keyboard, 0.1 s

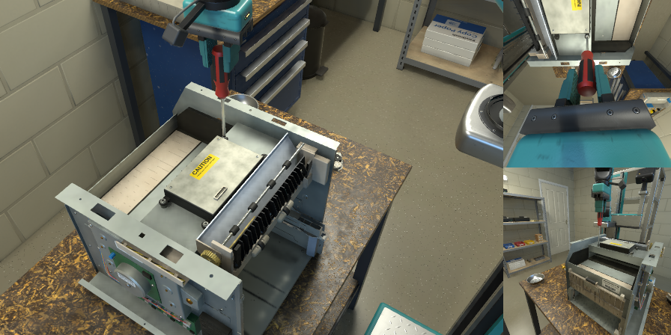R -51 446 658, 0 100 0, -92 0 39, 27. Camera 941, 0 73 68, 100 0 0

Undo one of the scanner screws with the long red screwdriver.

> q12 x10
